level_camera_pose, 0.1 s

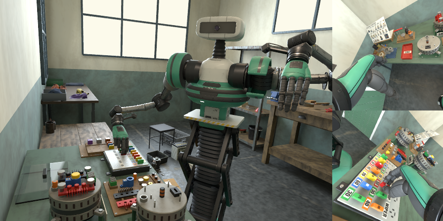R -195 495 1131, 3 100 -6, 44 -7 -90, 3, tips 16 38 124, 24 56 125, 6 56 125, -10 43 56, -22 42 51. L 370 115 690, 0 100 0, 49 0 87, 96, tips 15 12 123, 21 -106 124, 4 -106 125, -13 -107 122, -28 -104 102. Base. Camera 554, 1 22 97, 100 -6 0
R451624533503600494544493410003t500500500i500500500m500500500r500500500l500500500 L592529422500600500549500587096t500500500i500500500m500500500r500500500l500500500 B500500500

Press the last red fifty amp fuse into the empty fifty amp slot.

R451624533503600494544493410004i500501500m500501500 L593529422
